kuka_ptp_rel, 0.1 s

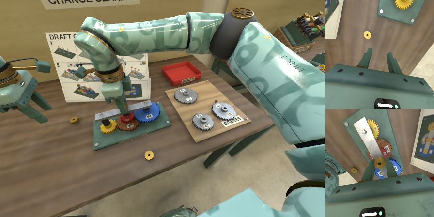R joints 120 9 -97 86 -110 105 -37, 530 6 104, 0 -1 -100, 98 -19 0, 31. L joints 126 45 -104 95 -111 107 -75, 568 245 125, 1 0 -100, -100 -1 -1, 44. Torso joints 173. Base. Camera 219 -28 411, 62 -23 -75, -35 -94 0

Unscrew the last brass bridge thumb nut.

R: PTP_REL {A1 0.75, A2 -0.13, A3 -0.98, A4 -0.02, A5 1.25, A6 -0.98, A7 -12.52}
R: GRIP(25.5)
